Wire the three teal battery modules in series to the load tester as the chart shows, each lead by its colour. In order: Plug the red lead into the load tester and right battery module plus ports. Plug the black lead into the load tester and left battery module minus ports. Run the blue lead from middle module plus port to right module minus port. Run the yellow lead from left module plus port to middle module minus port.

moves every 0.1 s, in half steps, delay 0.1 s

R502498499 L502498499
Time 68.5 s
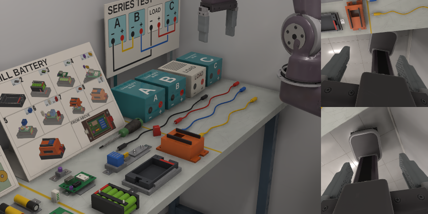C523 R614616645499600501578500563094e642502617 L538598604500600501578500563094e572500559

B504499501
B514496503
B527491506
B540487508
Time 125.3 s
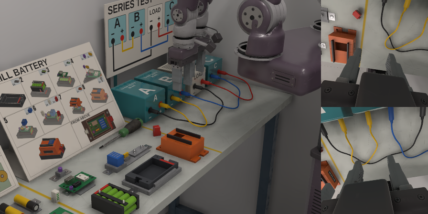C523 R527643657499600500557500582049e569532655 L515643623500600500556500583050e536521608

hold
hold
hold
hold
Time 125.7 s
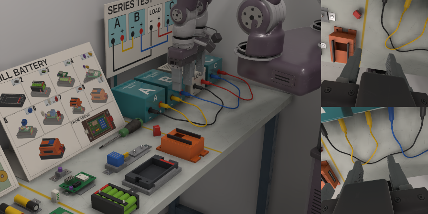C523 R526643657500600500557500582049e569532655 L515643623500600500556500583050e536521608

hold
hold
hold
hold
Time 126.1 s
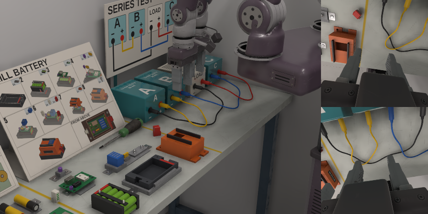C523 R526643657500600500557500582049e569532655 L515643623500600500556500583050e536521608

hold
hold
hold
hold
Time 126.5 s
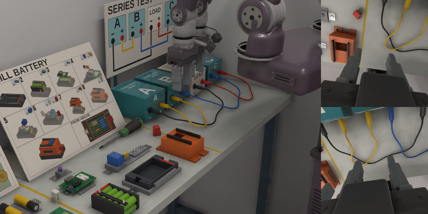C523 R526643657500600500557500582049e569532655 L515643623500600500556500583050e536521608

done
